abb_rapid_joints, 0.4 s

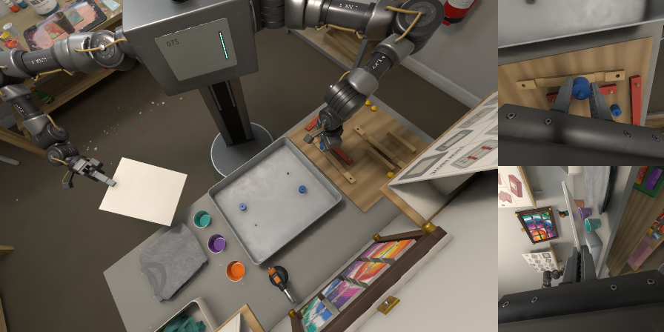R joints 50 101 -99 114 18 33 -33, 384 -450 200, 63 71 -31, -14 -29 -95, 3. L joints 95 54 -112 123 -73 -7 -111, 413 350 111, 0 0 -100, -100 -2 0, 27. Torso joints 773. Base. Camera 757 89 915, -39 -4 -92, 22 97 -14
T_ROB_R: MoveAbsJ [49.6,100.9,-99.1,114.1,17.5,33.2,-32.5], vmax, fine, tool0;
T_ROB_R: g_MoveTo 3.0;
T_ROB_L: MoveAbsJ [95.1,54.0,-112.4,123.0,-73.1,-7.3,-111.4], vmax, fine, tool0;
T_ROB_L: g_MoveTo 26.8;
Set_torso [772.6];
Set_base [0.0,0.0,0.0];

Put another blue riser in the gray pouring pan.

T_ROB_R: MoveAbsJ [49.7,100.9,-99.1,114.2,17.6,33.3,-32.4], vmax, fine, tool0;
T_ROB_R: g_MoveTo 0.2;
T_ROB_L: MoveAbsJ [96.1,37.0,-114.4,118.1,-69.5,-5.2,-117.4], vmax, fine, tool0;
T_ROB_L: g_MoveTo 0.4;
Set_torso [771.5];
